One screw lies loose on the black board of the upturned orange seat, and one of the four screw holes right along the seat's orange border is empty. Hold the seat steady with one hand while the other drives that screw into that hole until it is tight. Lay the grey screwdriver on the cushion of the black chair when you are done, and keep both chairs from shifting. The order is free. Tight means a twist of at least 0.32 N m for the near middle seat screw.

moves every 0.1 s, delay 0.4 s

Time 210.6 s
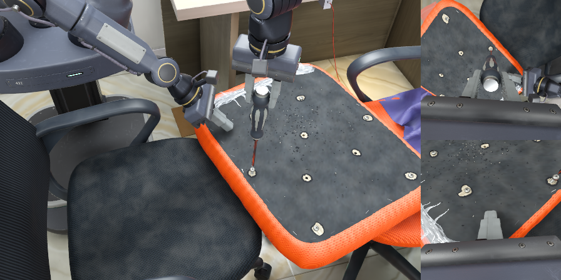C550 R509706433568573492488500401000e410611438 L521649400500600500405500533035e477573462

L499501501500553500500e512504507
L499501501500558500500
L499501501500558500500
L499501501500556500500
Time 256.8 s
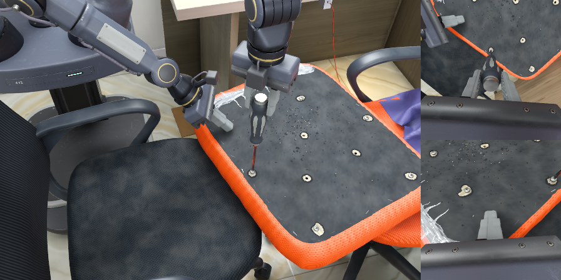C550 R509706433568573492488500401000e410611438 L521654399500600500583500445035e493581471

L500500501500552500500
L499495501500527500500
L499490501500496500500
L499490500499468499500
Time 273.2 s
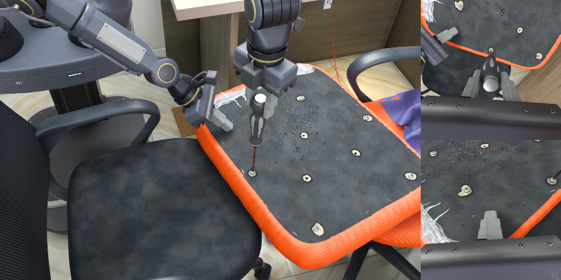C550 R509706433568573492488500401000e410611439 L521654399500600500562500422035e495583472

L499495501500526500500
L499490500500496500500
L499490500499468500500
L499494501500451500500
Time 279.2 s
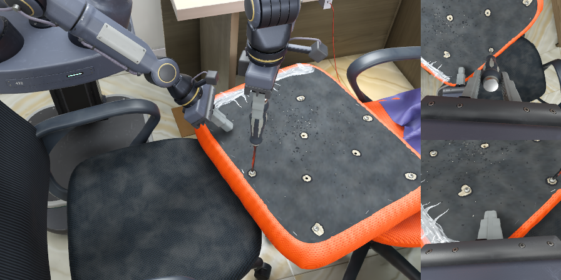C550 R509706433568573492488500401000e410611439 L521654400500600500474500403035e499587475

L499498501500442500500e496496497
L499499501500443500500
L499499501500442500500
L499498500500442500500
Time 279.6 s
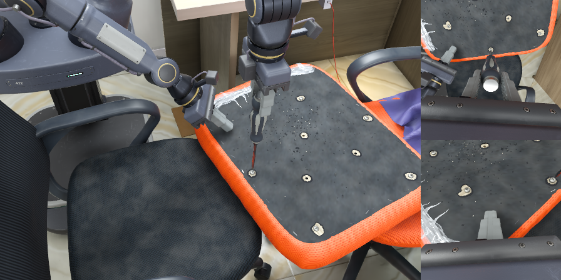C550 R509706433568573492488500401000e410611439 L521652399500600500542500409035e496584473

L499498500500443500500
L499499501500441500500
L499499501500443500500
L499499501500442500500e495497496
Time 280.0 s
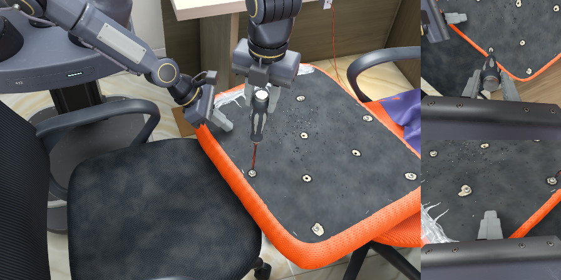C550 R509706433568573492488500401000e410611439 L521652400500600500595500469035e494581472

L499498500500441500500
L499498501500443500500
L498498500500442500500
L499499501500442500500
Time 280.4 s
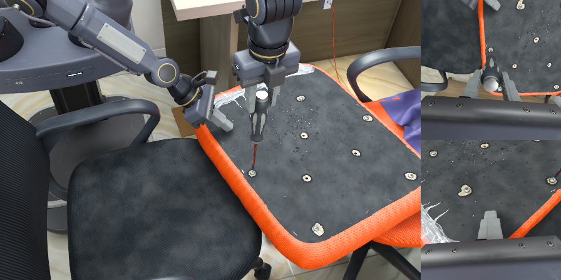C550 R509706433568573492488500401000e410611439 L521652400500600500587500550035e490579470

L499498501500441500500e495498496
L499498501500443500500
L499498501500442500500
L499498500500442500500
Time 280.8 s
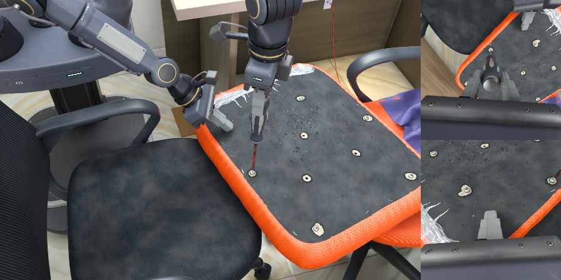C550 R509706433568573492488500401000e410611439 L521652399500600500532500595035e488577469

L499499500500442500500
L499499501500445499500
L499499501500465499500
L499498501500487500500
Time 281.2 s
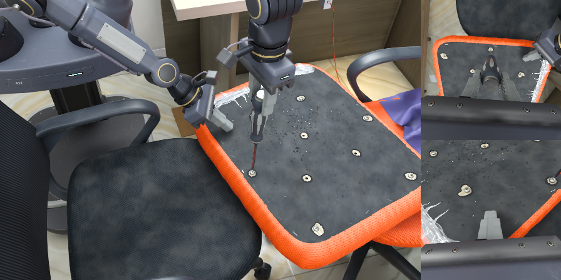C550 R509706433568573492488500401000e410611439 L521652400500600500442500582035e485576467

L499499501500498500500
hold
hold
L499504500500492500500
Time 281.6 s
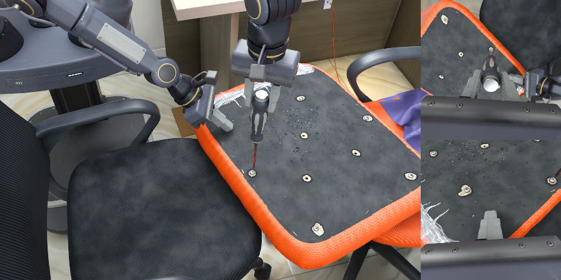C550 R509706433568573492488500401000e410611439 L521652400500600500406500533035e481574465

L499509500500489500500
L498507500500511500500
L499501500500538500500e509505504
L499500501500554500500
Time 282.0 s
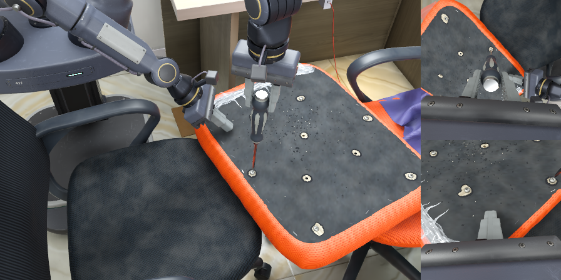C550 R509706433568573492488500401000e410611439 L521652400500600500405500531035e481574465

L500501501500556500500
L499501501500558500500
L499501501500557500500
L499500501500557500500
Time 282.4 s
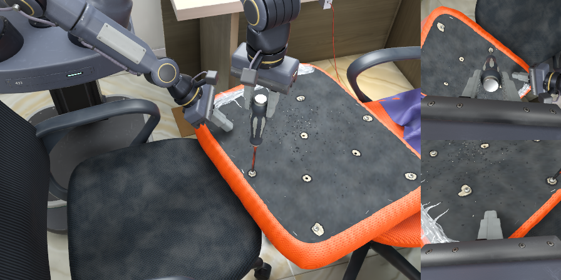C550 R509706433568573492488500401000e410611439 L521655399500600500412500547035e483575465

L499500501500557500500
L499500501500558500500e511507505
L500500501500556500500
L500500501500556500500
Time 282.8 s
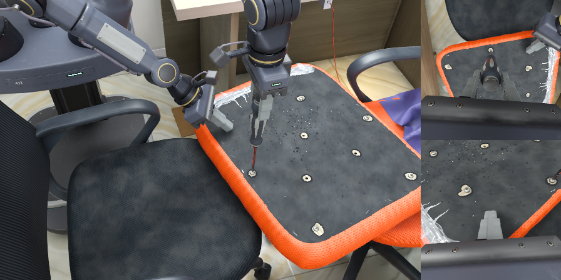C550 R509706433568573492488500401000e410611439 L521655399500600500482500598035e486577467

L499500501500557500500
L499500501500557500500
L499500501500557500500
L499500501500557500500
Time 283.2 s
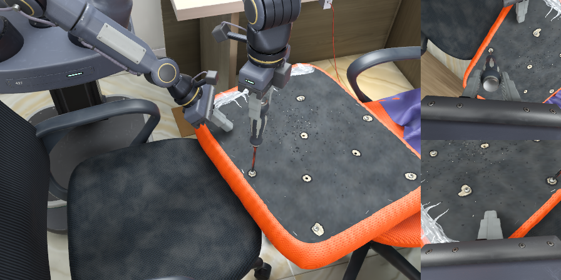C550 R509706433568573492488500401000e410611439 L521655399500600500552500586035e489579469

L499500501500558500500e510508504
L499500501500557500500
L499500501500556500500
L499500500500556500500
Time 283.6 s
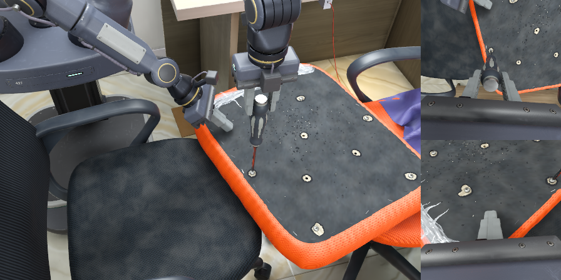C550 R509706433568573492488500401000e410611439 L521655399500600500599500512035e492580471

L499500500500557500500
L499500501499557500500
L499500501499556500500e509509504
L499500500500556500500
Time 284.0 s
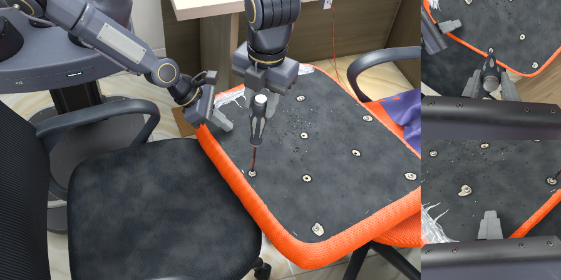C550 R509706433568573492488500401000e410611439 L521655399500600500577500436035e495583472

L499499500500551500500
L499495501499526500500
L499490501499496500500
L499489500500468500500
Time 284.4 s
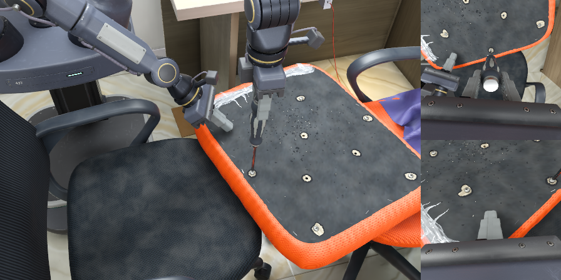C550 R509706433568573492488500401000e410611439 L521655399500600500506500400035e498585474

L499494500500452500500
L499498501500443500500e496496497
L499499501500442500500
L499499501500443500500
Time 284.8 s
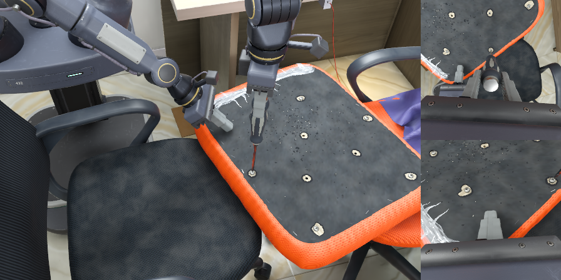C550 R509706433568573492488500401000e410611439 L521653399500600500484500401035e499586475

L498498500500442500500
L499498501500443500500
L499498501500443500500
L499498501500442500500
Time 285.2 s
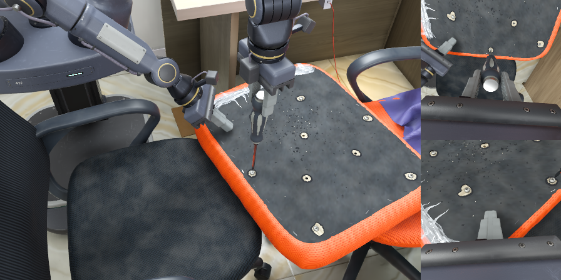C550 R509706433568573492488500401000e410611439 L521652399500600500560500420035e496584473

L499499500500441500500e495497496
L499499500500441500500
L499499501500443500500
L499498501500443500500
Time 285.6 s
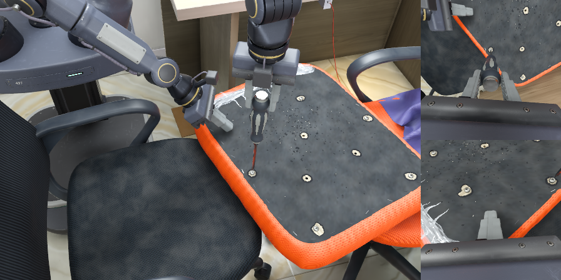C550 R509706433568573492488500401000e410611439 L521652400500600500599500489035e493581472

L499498501500443500500
L499498500500442500500
L499498501500443500500e495498496
L499498501500441500500
